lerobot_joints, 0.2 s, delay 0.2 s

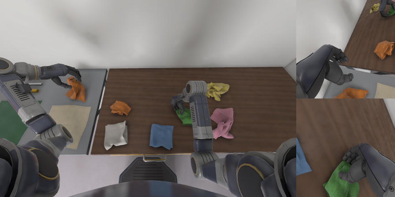R joints 5 14 -7 94 8 -96 -25, 428 -179 825, -34 -19 -92, 80 45 -39, 36, tips 15 22 125, 21 72 126, 4 72 125, -12 73 122, -28 75 109. L joints 45 43 -5 77 59 -109 -67, 495 372 1002, 15 -19 -97, -61 75 -25, 40, tips 15 -19 125, 21 -74 126, 4 -75 125, -12 -75 122, -28 -77 109. Torso joints 623. Base. Head 0 57. Camera 103 1 1471, 54 0 -84, 0 -100 0
{"right_j1.pos": 4.9, "right_j2.pos": 14.3, "right_j3.pos": -7.1, "right_j4.pos": 94.1, "right_j5.pos": 8.0, "right_j6.pos": -95.6, "right_j7.pos": -25.3, "right_grip.pos": 37, "right_thumb_x.pos": 14.5, "right_thumb_y.pos": 21.5, "right_thumb_z.pos": 124.6, "right_index_x.pos": 20.8, "right_index_y.pos": 72.0, "right_index_z.pos": 125.7, "right_middle_x.pos": 4.0, "right_middle_y.pos": 72.2, "right_middle_z.pos": 125.3, "right_ring_x.pos": -12.4, "right_ring_y.pos": 73.1, "right_ring_z.pos": 121.9, "right_little_x.pos": -27.6, "right_little_y.pos": 75.1, "right_little_z.pos": 109.2, "left_j1.pos": 45.2, "left_j2.pos": 42.7, "left_j3.pos": -4.5, "left_j4.pos": 77.1, "left_j5.pos": 59.1, "left_j6.pos": -109.1, "left_j7.pos": -66.5, "left_grip.pos": 41, "left_thumb_x.pos": 15.2, "left_thumb_y.pos": -19.5, "left_thumb_z.pos": 124.8, "left_index_x.pos": 20.6, "left_index_y.pos": -73.8, "left_index_z.pos": 125.8, "left_middle_x.pos": 3.8, "left_middle_y.pos": -74.6, "left_middle_z.pos": 125.4, "left_ring_x.pos": -12.2, "left_ring_y.pos": -75.3, "left_ring_z.pos": 121.9, "left_little_x.pos": -27.9, "left_little_y.pos": -77.1, "left_little_z.pos": 109.3, "t1.pos": 623.3, "forward.pos": 0.0, "left.pos": 0.0, "turn_left.pos": 0.0, "pan.pos": -0.1, "tilt.pos": 57.4}

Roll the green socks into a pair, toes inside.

{"right_j1.pos": 4.8, "right_j2.pos": 14.2, "right_j3.pos": -7.1, "right_j4.pos": 94.0, "right_j5.pos": 8.0, "right_j6.pos": -95.3, "right_j7.pos": -25.3, "right_grip.pos": 32, "right_thumb_x.pos": 15.5, "right_thumb_y.pos": 26.4, "right_thumb_z.pos": 124.6, "right_index_x.pos": 20.8, "right_index_y.pos": 69.7, "right_index_z.pos": 125.7, "right_middle_x.pos": 4.0, "right_middle_y.pos": 68.2, "right_middle_z.pos": 125.3, "right_ring_x.pos": -12.5, "right_ring_y.pos": 68.1, "right_ring_z.pos": 121.8, "right_little_x.pos": -27.6, "right_little_y.pos": 71.1, "right_little_z.pos": 109.2, "left_j1.pos": 45.2, "left_j2.pos": 42.7, "left_j3.pos": -4.5, "left_j4.pos": 77.1, "left_j5.pos": 59.1, "left_j6.pos": -109.1, "left_j7.pos": -66.5, "left_grip.pos": 41, "left_thumb_x.pos": 15.3, "left_thumb_y.pos": -19.5, "left_thumb_z.pos": 124.8, "left_index_x.pos": 20.6, "left_index_y.pos": -74.0, "left_index_z.pos": 125.9, "left_middle_x.pos": 3.8, "left_middle_y.pos": -74.5, "left_middle_z.pos": 125.1, "left_ring_x.pos": -12.2, "left_ring_y.pos": -76.1, "left_ring_z.pos": 121.8, "left_little_x.pos": -27.8, "left_little_y.pos": -77.6, "left_little_z.pos": 109.3, "t1.pos": 623.3, "forward.pos": 0.0, "left.pos": 0.0, "turn_left.pos": 0.0, "pan.pos": -0.1, "tilt.pos": 57.4}
